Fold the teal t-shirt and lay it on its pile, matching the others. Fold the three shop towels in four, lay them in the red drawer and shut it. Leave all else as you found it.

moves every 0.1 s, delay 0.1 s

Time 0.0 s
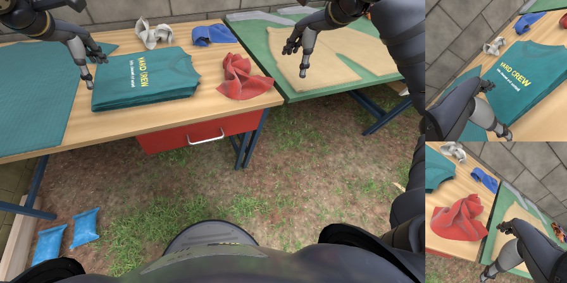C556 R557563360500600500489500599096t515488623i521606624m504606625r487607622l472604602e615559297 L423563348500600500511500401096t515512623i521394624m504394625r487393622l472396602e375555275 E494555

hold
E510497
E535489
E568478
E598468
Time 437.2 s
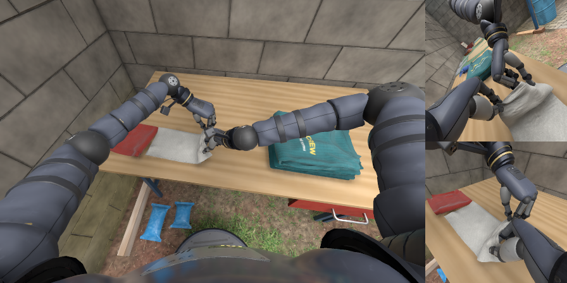C556 R492636334454587484478506597000t516539625i516553626m507545563r490543556l478542551e593559313 L494630356516599496405517524000t517462625i520448626m509449627r488453622l473451609e422586301 E495555

R494492494501495499500
R495494494501496500500
hold
R497498496500498500500
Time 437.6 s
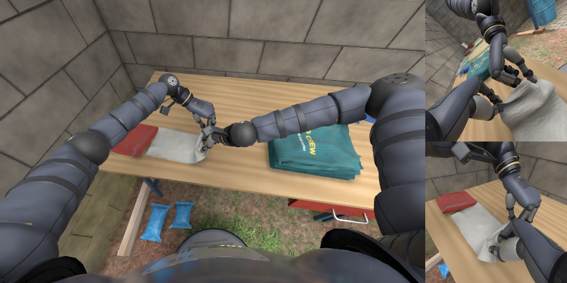C556 R490632333456588482472506596000t517540625i516554626m507545563r490543556l478542551e592556314 L494630356516599495405517524000t517462625i521448626m509448628r488453622l473451609e422586301 E495555

hold
hold
R494496498501499500500 L498498503501500499500
R491493500503499500500 L494495503502500499500
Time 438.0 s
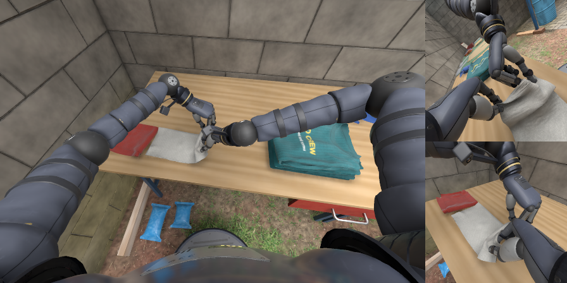C556 R490632333457588482472506596000t517540625i516554626m507545563r490543556l478542551e592555314 L494630356516599495405517524000t517462625i521448626m509448628r488453622l473451609e422586301 E495555

R487490502504499500500e490495505 L490493504
R484488504505499499500e485492507 L487492504503499499500
R483487505506499499500 L485491505503499499500
R482487505506499499500 L484492505503499499500
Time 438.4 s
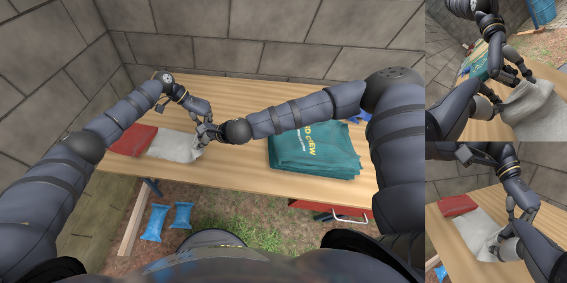C556 R486629335458590486471501596000t517540625i516554626m507545563r490543556l478542551e587553316 L490627357518598498405518525000t517462625i520448626m509448628r488453622l473451609e419585301 E495555

R482488504506500498500 L485492505e488493498
R481489503507500498500 L484493505503500500500
R480490503508500498500 L483492505503500500500
R479490503509500498500 L482493505503499499500
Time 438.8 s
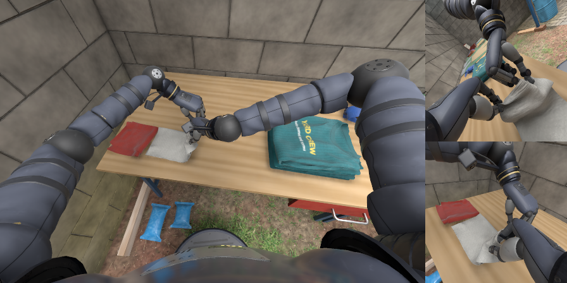C556 R479624337461592494471494596000t517540625i516554626m507545563r490543556l478542551e580552319 L483623359518598501405518525000t517462625i520448626m509448628r488453622l473451609e413583300 E495555

R479491503509500498500e475497506 L482494505503499499500
R479492502509500498500 L481496506
R479495502508501498500 L482498506502500500500
R479498502508501499500 L483501506503499500500
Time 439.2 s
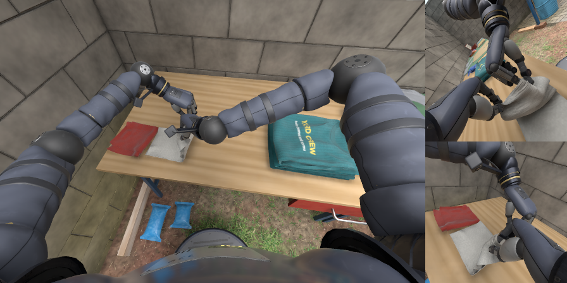C556 R471621339464593506471483594000t517540625i516554626m507545563r490543556l478542551e570551321 L475620361519598504405518525000t517462625i520448626m509448628r488453622l473451609e409582298 E495555

R479501501507501499500 L483505505503499500500
R480504501506502499500e475507502 L483508505503500500500
R480507501507502499500e474508501 L483510506503500501500
R480509501507502500500e475511500 L484512506
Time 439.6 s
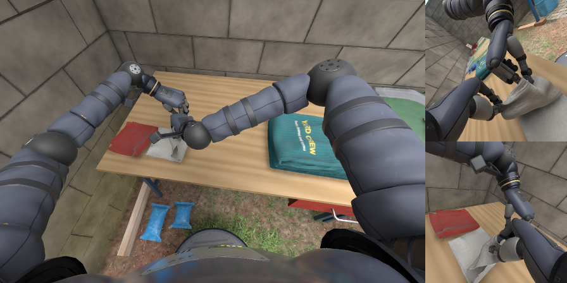C556 R463622341467593516474475593000t517540625i516554626m507545563r490543556l478542551e559553323 L467621363519598508405517525000t517462625i520448626m509448628r488453622l473451609e406582297 E495555

R480510500506502500500 L484513505502499500500
R481512499506502499500 L485515505503499500500
R481511500507501499500 L485515506503500501500e499500496
R481512500507501499500 L485515505503500501500e499499498
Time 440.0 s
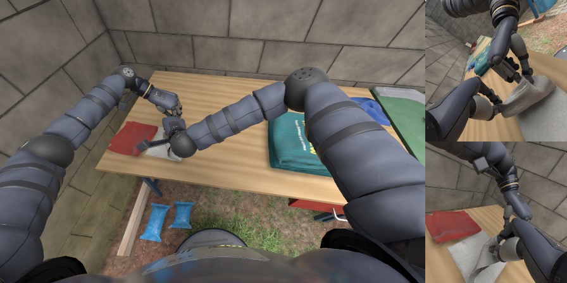C556 R455626343469592525477467592000t517540625i516554626m507545563r490543556l478542551e549558322 L460626365519598511404516524000t517462625i520448626m509448628r488453622l473451609e404582295 E495555

R481511500506501500500e481520494 L486514506503500501500
R482511499505501500500e485530492 L486515505503500501500
R482511499505500501500e488530491 L487514505503500502500
R482512499505499501500e489529490 L487515506502499502500
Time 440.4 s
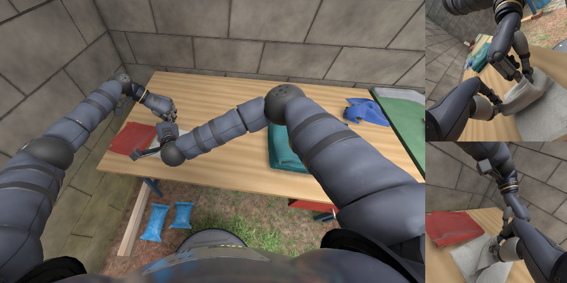C556 R449633345472590533479460589000t518540625i516554626m507545563r490543556l478542551e541568320 L453632367517598514404513525000t517462625i520448626m509448628r488453622l473451609e403583294 E495555

R483512499505499501500e489528489 L487515506502499502500
R484512498505500501500e489529487 L488515505503500502500
R485511498505500501500e490526487 L489515505503500502500
R487510497504499500500e491523488 L491514504502500502500
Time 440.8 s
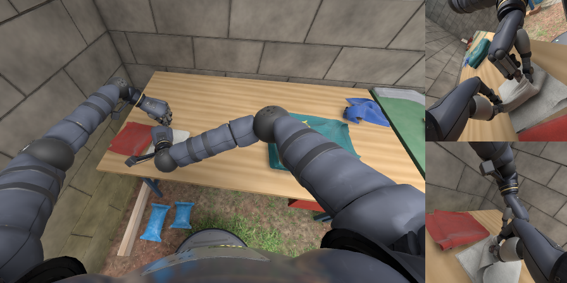C556 R442639346472588539479455587000t518540624i516554626m507545563r490543556l478542551e537580315 L447638368514598516404510525000t517462625i520448626m509448628r488453622l473451609e404584294 E495555

R489507497503499500500e493517490 L495510504502500501500
R492504496503499501500e495514492 L497507503502500501500
R494501496
R496499495501499501500 L501503502
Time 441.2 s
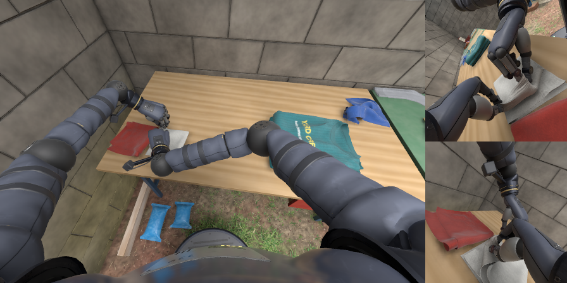C556 R439643347472586543479451585000t518540624i516554626m507545563r490543556l478542551e534588311 L443642369512598518403507525000t517462625i520448626m509448628r488453622l473451609e404585294 E495555

hold
hold
R500496495 L505498501
R504493494499499501500e510504500 L509496500500500499500
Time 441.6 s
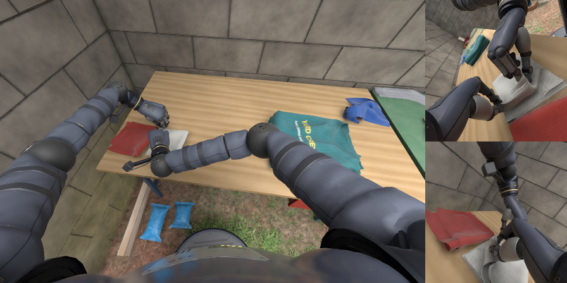C556 R439643347472586543480451584000t518540624i516554626m507545563r490543556l478542551e534588310 L443642369512598518403507525000t517462625i520448626m509448628r488453621l473451609e404585294 E495555

R509490494498499501500e518508500 L513493499500500498500
R513488494497498501500e522509500 L517491498500500498500
R514487495497498500500e523508500 L518491498499500498500
R514488495497499500500 L518491498499500498500
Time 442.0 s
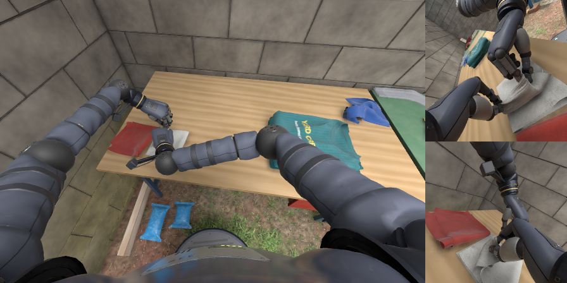C556 R444640346471587540479454586000t518540624i516554626m507545563r490543556l478542551e541591311 L448639368514598516404509525000t517462625i520448626m509448628r488453622l473451609e404585294 E495555

R515488495497499501500 L518491497499500498500
R515488495498499501500 L517491497499500498500
R516489495498499501500 L518492496499500498500
R516489495497499501500 L519491496499500498500
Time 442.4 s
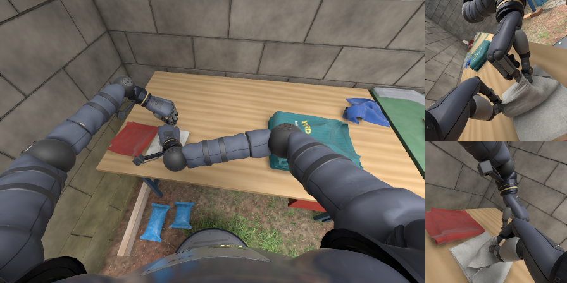C556 R451636344471589536479458588000t518540624i516554626m507545563r490543556l478542551e549591312 L455635366516598514404512525000t517462625i520448626m509448628r488453621l473451609e404585294 E495555

R518489494496499501500 L520491496498500498500
R520489494496499501500e523492504 L521491495498501499500
R521488495496499501500e524490504 L523491495498501499500
R521489495495499502500e525491502 L523491495497500499500
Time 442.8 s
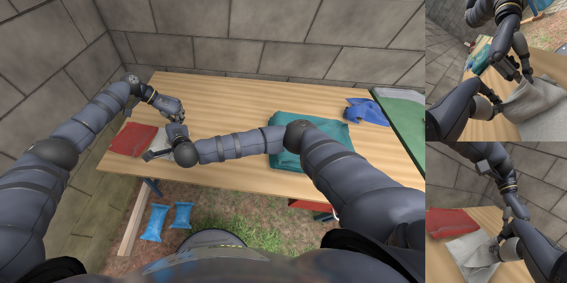C556 R459631342469590530478462590000t518540624i516554626m507545563r490543556l478542551e559589313 L463631364518598511404515525000t516462625i520448626m509448628r488453621l473451609e405585295 E495555

R518491495495499502500 L520492496497500499500
R514492496496499502500 L515495497497501499500
R507496498498499501500 L508498498
R499500499 L501501500500500500500
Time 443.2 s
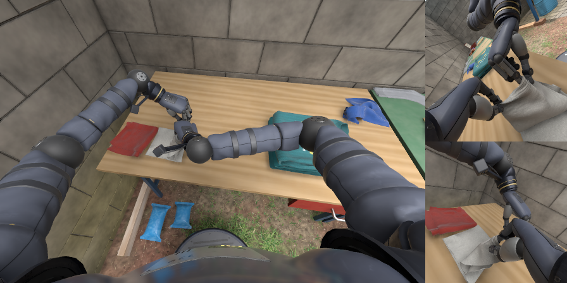C556 R466628341467591524478468592000t518540624i516554626m507545563r490543556l478542551e568586314 L471628362519598507405517525000t516462625i520448626m509448628r488453622l473451609e408584297 E495555

R492504501502500499500 L494505502502499501500
R487507502504501499500 L488508503503499502500
R483509502504501499500 L484511504503500502500
R481511503504501499500 L482513505503500501500
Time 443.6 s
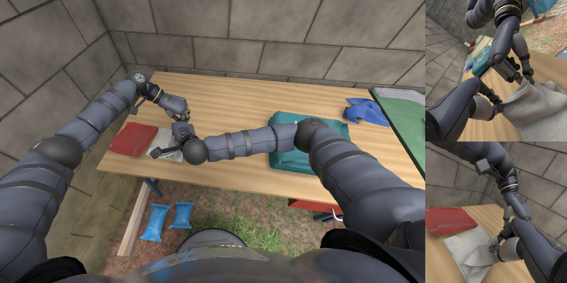C556 R462630342468591527478465591000t518540624i516554626m507545563r490543556l478542551e565587314 L467630363517598509404515525000t516462625i520448626m509448628r488453622l473451609e408585296 E495555

R479513503505501500500e476507498 L481515505503500501500
R478513503505500500500 L480515505503500502500
R480512503504500499500 L482514505503500502500
R482512502504501500500 L484514505503499502500
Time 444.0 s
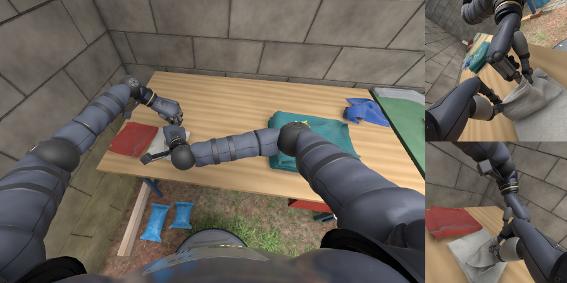C556 R454636344470589533478460589000t518540624i516554626m507545563r490543556l478542551e555590313 L459635365515598513404512525000t516462625i520448626m509448628r488453621l473451609e406586295 E495555

R483511501504501500500 L486514505502499503500
R484511501504500500500 L487514505503500504500
R485512501504500500500 L488514505503500504500
R485512500504500500500 L488514505503500503500
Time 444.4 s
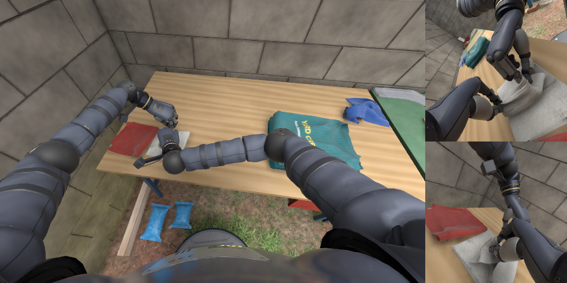C556 R448642346471588538479455587000t518540624i516554626m507545563r490543556l478542551e547594310 L452641367511598517403506525000t516462625i520448626m509448628r488453622l473451609e405586294 E495555

R486510500504500500500 L489514504503500503500
R488508499503500501500 L491513504502500503500
R490506499503500501500e491510492 L494510504502500502500
R493504498e494511491 L497506503502500502500e500498501
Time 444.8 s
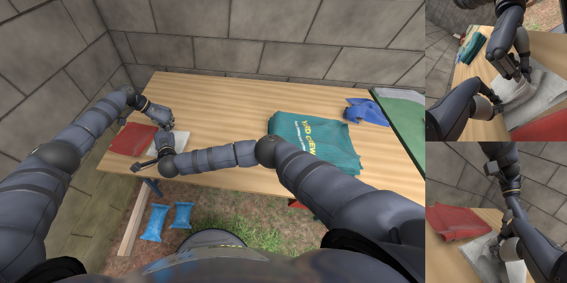C556 R443646347472586542480451585000t518540624i516554626m507545563r490543556l478542551e541597307 L447646369507598519403502525000t516462625i520448626m509448628r488453621l473451609e406587294 E495555

R495501497e497506494 L499504502
hold
hold
hold
L498502503498500503500t503466483i499520491m496513493r500499500l499499500
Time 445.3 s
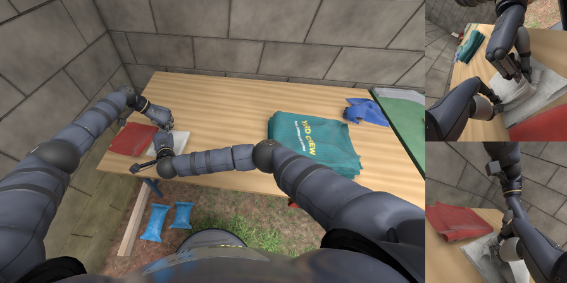C556 R442648347472586543480451585000t518540624i516554626m507545563r490543556l478542551e539600305 L446647369505598520403500525000t516462625i520448626m509448628r488453621l473451609e405587294 E495555

L495502504495500507500t501479490i500507497m496505495r499491501l498492501
L496501504497500508500t499504498i501490500m496489498r499479501l498483501
L496501503501500508500t498521500i501478499m498479498r499475501l500477500
R499499497 L496500502502500507500t498524501i500478499m498482499r501484500l501482499
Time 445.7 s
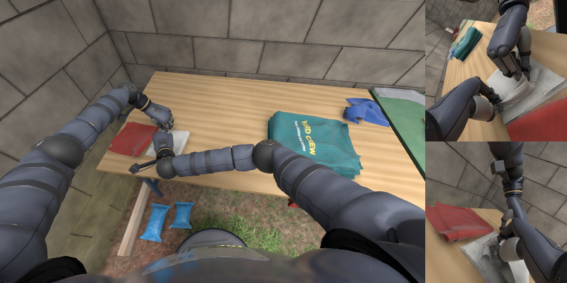C556 R441647347472586543480451585000t518540624i516554626m507545563r490543556l478542551e539600305 L444648370497599515403494525001t517461624i521445626m505445626r487444622l471443610e408584297 E495555

L496499500502500507500t499518500m499487499r501491499
L496499500502500507500t500506499m500493499r501495499l501493499
L496499500502500506500t500501500i500499500m500496500
L496499501502500506500
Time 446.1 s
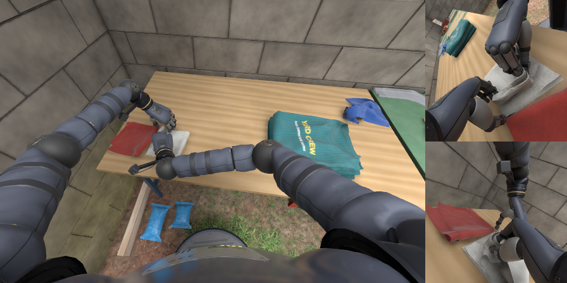C556 R441647346471585543479450584000t518540624i516554626m507545563r490543556l478542551e539600305 L442647370487597518405482525044t515483624i521423625m504425625r487426622l472424609e407583297 E495555

L496498501502500507500r500499500
L496498501502500507500
L496498501501500506500
L497498500501500506500
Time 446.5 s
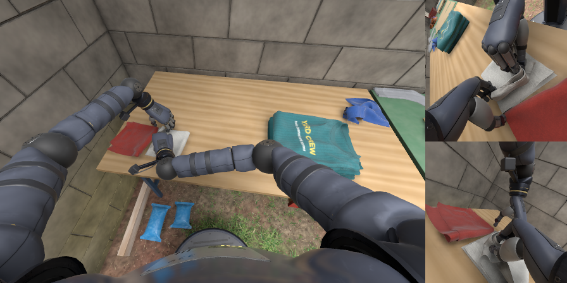C556 R441647347471585543479450584000t518540624i516554626m507545563r490543556l478542551e539600305 L439647371477595521407472524045t515483625i521423625m504423625r488423622l472422609e406582297 E495555

L498499500502500506500
L499500500501500504500
hold
hold
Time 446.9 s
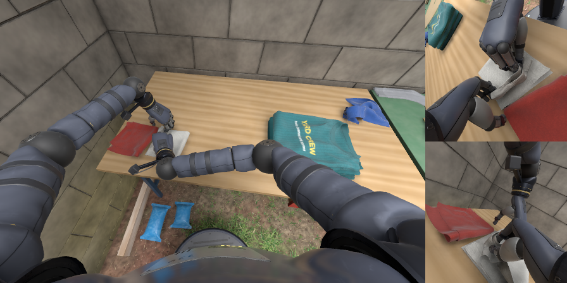C556 R441647347471585543480450584000t518540624i516554626m507545563r490543556l478542551e539600305 L438646371470593523409465523045t515483625i521423625m504423625r488423622l472422609e406581297 E495555

L501500500498499501500
L501499500496498502500
L502499501493497503500
L501500502492497503500
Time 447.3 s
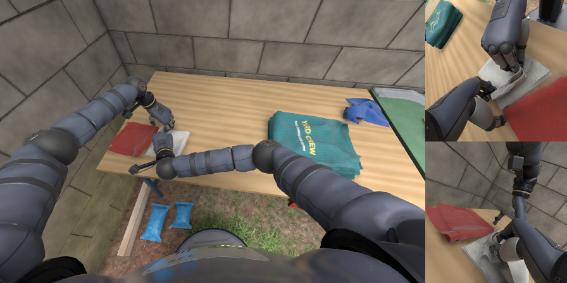C556 R441647347471585543479450584000t518540624i516554626m507545563r490543556l478542551e539600305 L438646371468593519410464523045t515483625i521423625m504423625r488423622l472422609e408580298 E495555

L499501502494498503500
L495500502497498502500
L489499503
L485500503
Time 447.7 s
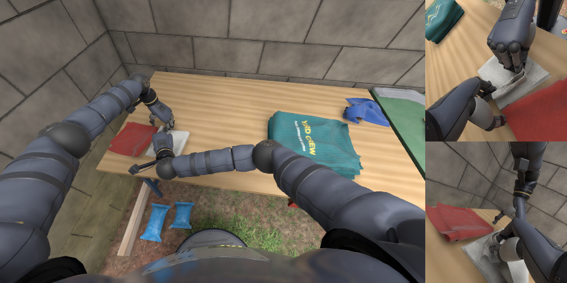C556 R441647346471585543480450584000t518540624i516554626m507545563r490543556l478542551e539600304 L437646371464593509410462523045t515483625i521423625m504423625r488423622l472422609e414578302 E495555

L483500504
L483500504
L486499504
L489497503
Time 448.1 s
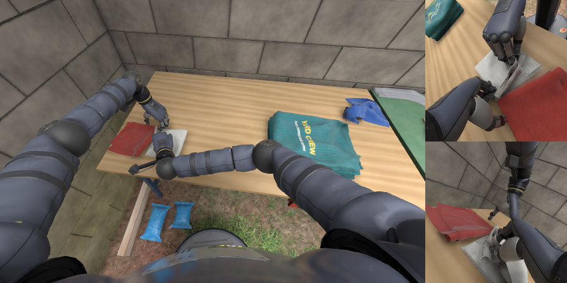C556 R441647347471585543480450584000t518540624i516554626m507545563r490543556l478542551e539600305 L430646373464593509410463523045t515483625i521423625m504423625r488423622l472422609e414577303 E495555

L492492502
L494488502
L495485503
L495485503500500499500
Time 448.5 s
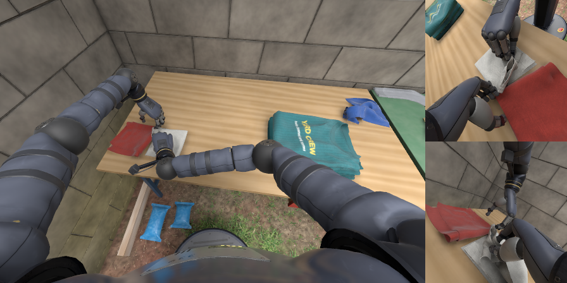C556 R441647347471585543479450584000t518540624i516554626m507545563r490543556l478542551e539600305 L426643374464593510410463523045t515483625i521423625m504423625r488423622l472422609e414576303 E495555

L494485502499498497500
L494486502499497495500
L495487502499497495500
L495487503499497495500
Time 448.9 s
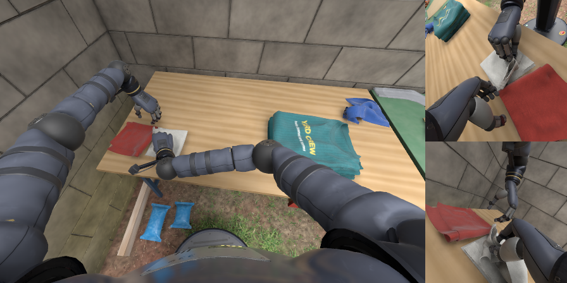C556 R441647347471585543480450584000t518540624i516554626m507545563r490543556l478542551e539600305 L424637376468594508408467521045t515483625i521423625m504423625r488423622l472422609e413573304 E495555

L495486503499497495500
L496486502499497495500
L496488502499497495500
L497489502499498496500
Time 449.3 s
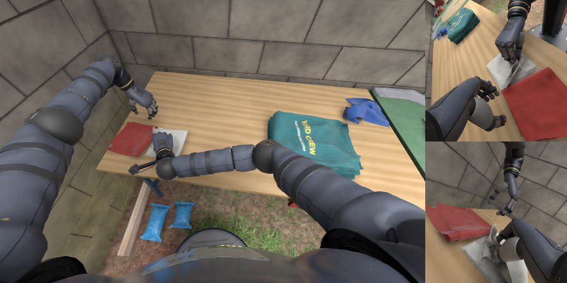C556 R441647347471585543480450584000t518540624i516554626m507545563r490543556l478542551e539600305 L422631377475597505405474517045t515483625i521423625m504423625r488423622l472422609e414569305 E495555

L498492501499498497500
L499495501
L499497501
hold
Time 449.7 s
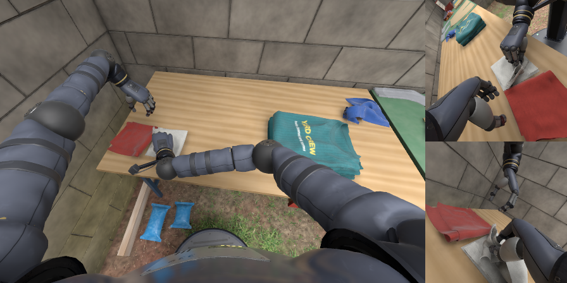C556 R441647347471585543480450584000t518540624i516554626m507545563r490543556l478542551e539600305 L421627377480598503403479515045t515483625i521423625m504423625r488423622l472422609e416566306 E495555

hold
R499501500495498498500i507465481e502503499
R498503500490497497500t500521490i504476488m500500502r500499502l500499501e502504498
R498503499488497497500t498499498i500499498m500499506r500499504l501499503
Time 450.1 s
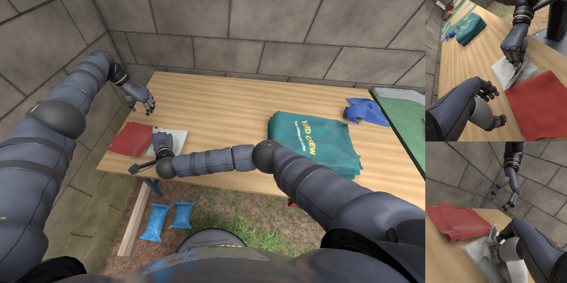C556 R441647346472587541478453585000t518540624i516554626m507545563r490543556l478542551e540600304 L421627377479598503403479515045t515483625i521423625m504423625r488423622l472422609e417566307 E495555

R498501498488496497500t497483500i498518500m500499510r500496507l501497506
R499500498488496496500t497480500i498520499m500499509r500498507l501498507
R499500498488497496500t498482501r500499505
R499500498488497496500t500492500i500506499r500501503
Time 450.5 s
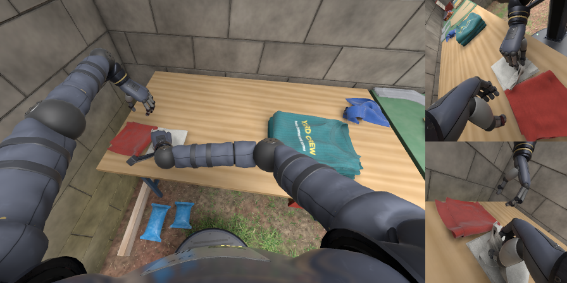C556 R440649345475594523471471591012t515528624i515567626m507543572r490540563l479539557e540598306 L421627377479598503403479515045t515483625i521423625m504423625r488423622l472422609e417566307 E495555

R499500499488496496500t500496500r500500502l500500501
R499499498488496496500i500499500
R499498498488497496500t500500501e495485508
R500498499488497496500t500504500i500498500
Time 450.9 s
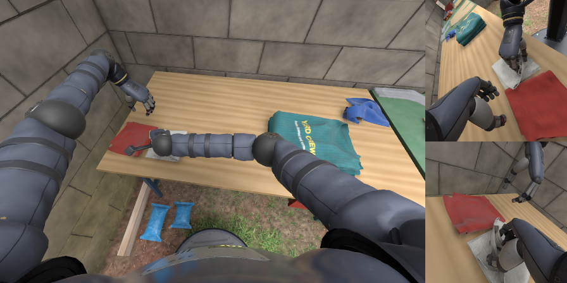C556 R440649344480598504465490593023t515520624i515573625m507543574r490540566l479539559e538595308 L421627377479598503403479515045t515483625i521423625m504423625r488423622l472422609e417566307 E495555

R500498499489497495500t501510499i501493499m500500498r500500498l500500498
R499497499489497495500t501515497i501488498m500500497r500500497l501500497
R498497499489497495500t501510498i501492498m500500497r500500497
R499498500493498497500t500503500i500497500m500500497r500500497l501501497
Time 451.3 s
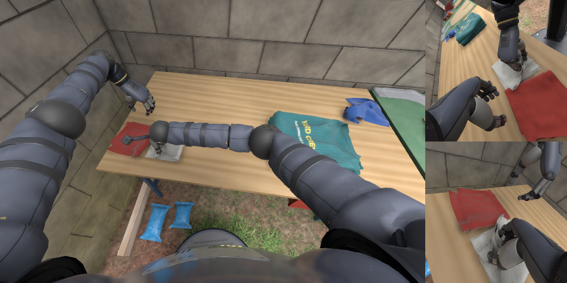C556 R440648342487598486461508592011t516529623i516566624m507543572r490540564l479539558e535589310 L421627377479598503403479515045t515483625i521423625m504423625r488423622l472422609e417566307 E495555

R500499500t499498501i499502501m500500497r500500497
Rt499497501i499503501m500500497r500500497l500501498
Rm500501498r500501498
Rm499500500r500501500l500500501
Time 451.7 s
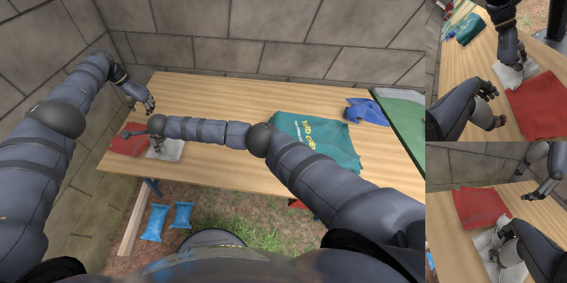C556 R440647342490597479459515590008t515532623i515565624m507543568r490540561l479540555e533588310 L421627377479598503403479515045t515483625i521423625m504423625r488423622l472422609e417566307 E495555

Rt500499501i500501501m500500502r500501502
Rt500491501i500507501m500500502r500500502
R498500498499499500500t500491501m500500502r500500502l500500502
R496500497m500500502r500500502
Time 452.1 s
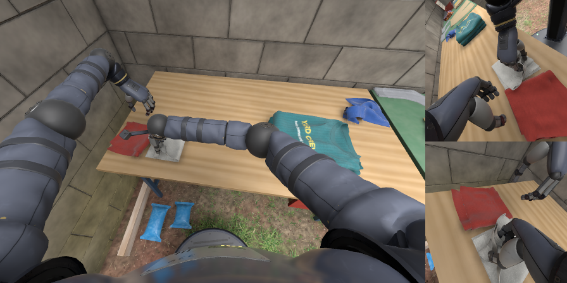C556 R440647342490597479459515590016t515526624i515570625m507544569r490541562l479540556e533588310 L421627377479598503403479515045t515483625i521423625m504423625r488423622l472422609e417566307 E495555

R493499495498499499500m500500505r500500502l500500502
R491499493497499498500r500500502l500500502
R489499492497499499500r500500502
R490500492498498499500
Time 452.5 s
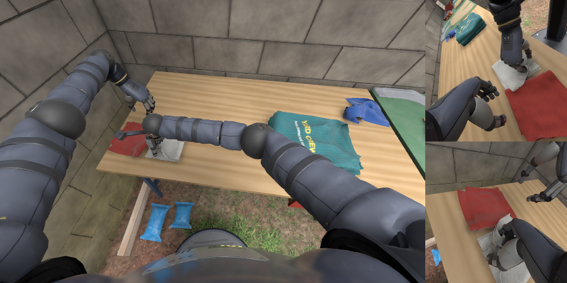C556 R436647339492597475458519589022t515522625i515573625m507543574r490541564l478540558e530588309 L421627377479598503403479515045t515483625i521423625m504423625r488423622l472422609e417566307 E495555

R490500492l500499501e489495498
R489500492
R488499491500499500500
R489500491500498500500l501500500
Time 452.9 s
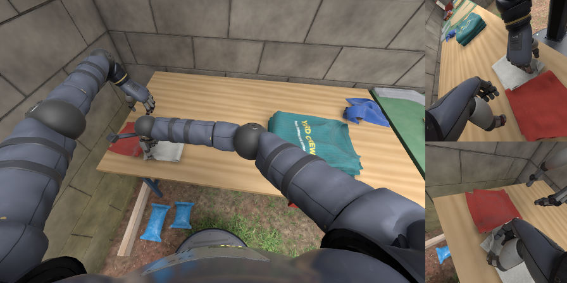C556 R432647336493596474457521588022t515521625i515573625m507544574r490541565l478539559e525586308 L421627377479598503403479515045t515483625i521423625m504423625r488423622l472422609e417566307 E495555

R490500491
R492500492500499500500
R495499493501498500500
R497497493502498501500
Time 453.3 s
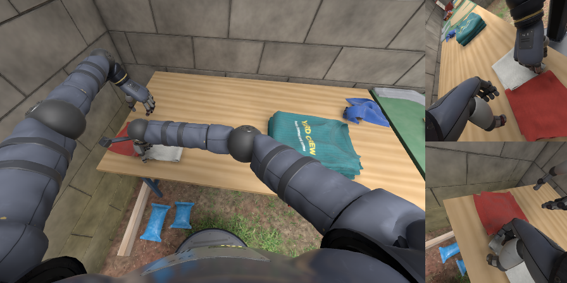C556 R428647332494596474454521587022t515521625i515573625m507544574r490541565l479539559e521586306 L421627377479598503403479515045t515483625i521423625m504423625r488423622l472422609e417566307 E495555

R499494493502499502500
R500490494502499502500
R501488495502498501500
R502488496502498501500
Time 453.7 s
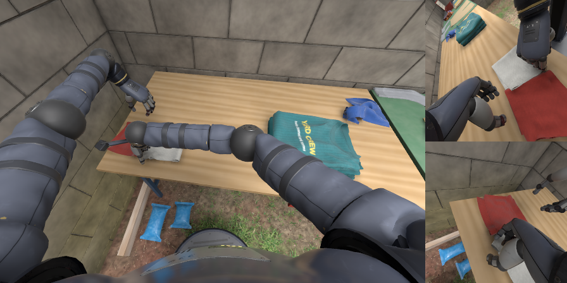C556 R427644329493597477452517586022t515521625i515573625m507544574r490541565l479539559e522586307 L421627377479598503403479515045t515483625i521423625m504423625r488423622l472422609e417566307 E495555

R502490497502499501500
R501493498
R500496499
hold
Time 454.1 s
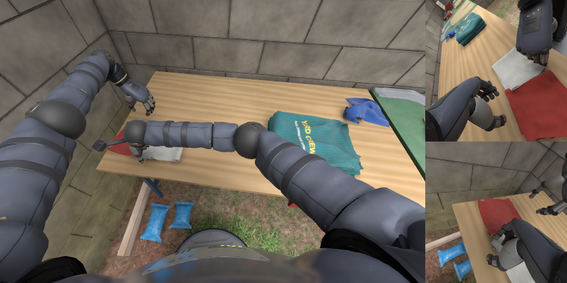C556 R428640328492597479451514586022t515521625i515573625m507544574r490541565l479539559e524586308 L421627377479598503403479515045t515483625i521423625m504423625r488423622l472422609e417566307 E495555

hold
hold
R508498499502499500500
R517495499503499501500
R526493499504498501500e529498512
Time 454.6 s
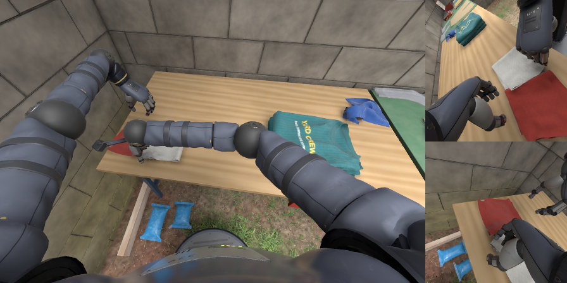C556 R429640328492598480450513586022t515521625i515573625m507544575r490541565l479539559e526586309 L421627377479598503403479515045t515483625i521423625m504423625r488423622l472422609e417566307 E495555

R532491499504497501500
R535490499505497500500
R535491498505497500500
R535491498505496500500
